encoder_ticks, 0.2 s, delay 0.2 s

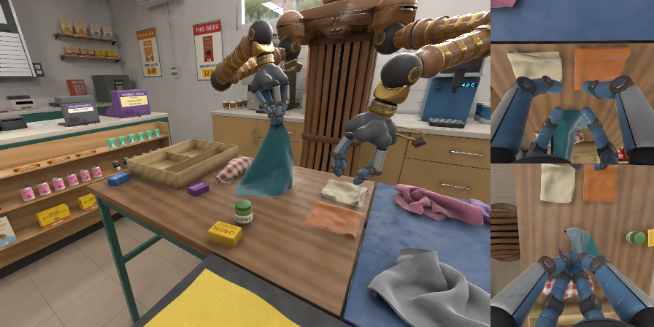R joints 33 68 -73 107 76 -97 111, 658 -23 258, 3 26 -97, 73 -67 -15, 1, tips 0 -11 182, 11 1 181, 1 9 183, -10 -3 184. L joints 52 89 -107 96 98 -63 -94, 701 248 128, 0 -26 -97, 71 69 -18, 55, tips 0 37 179, 37 0 178, 0 -37 179, -37 0 178. Torso joints 391. Base. Camera 1377 333 391, -77 -53 -36, -56 83 -2
2425,2821,1221,3261,2917,940,3314,1,0,-11,182,11,1,181,1,9,183,-10,-3,184,2640,3055,832,3143,3163,1331,976,55,0,37,179,37,0,178,0,-37,179,-37,0,178,391,0,0,2048

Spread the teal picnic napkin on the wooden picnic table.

2423,2818,1223,3268,2919,934,3337,0,0,11,168,-16,0,163,0,-23,165,24,0,164,2640,3055,832,3143,3162,1332,976,55,0,37,179,37,0,179,0,-38,178,-38,0,179,391,0,0,2048
